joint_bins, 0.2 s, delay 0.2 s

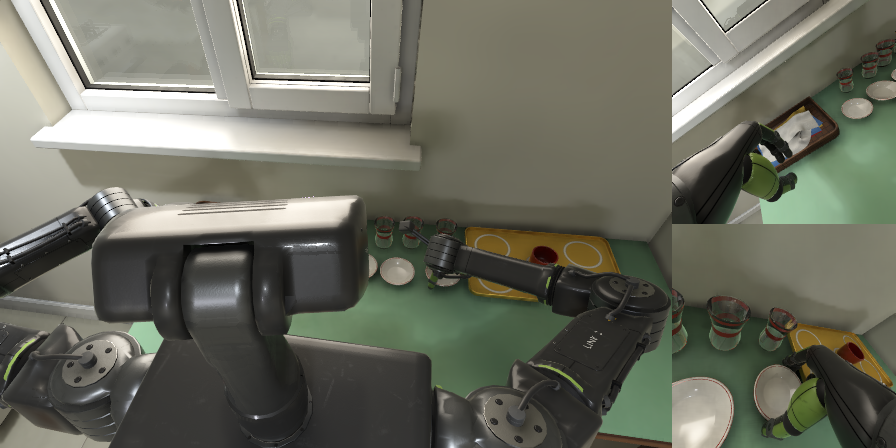R joints 75 44 -98 103 -145 76 -70, 533 -210 19, 8 11 -99, 82 -57 1, 82, tips 15 -3 124, 23 101 126, 6 87 125, -10 40 66, -22 39 60. L joints 87 89 -84 129 71 -58 45, 409 318 180, 2 -12 -99, -100 5 -2, 21, tips 15 -29 124, 23 -65 126, 7 -65 125, -10 -40 66, -21 -39 60. Torso joints 381. Base. Camera -108 -97 819, 68 16 -71, 17 -98 -5

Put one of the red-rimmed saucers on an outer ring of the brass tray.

128 128 128 128 128 128 128 157 128 128 128 128 126 128 128 126 128 128 128 126 128 129 126 128 128 128 128 128 128 128 55 128 128 128 128 128 128 128 128 128 128 128 128 128 128 128 128 128 128 128
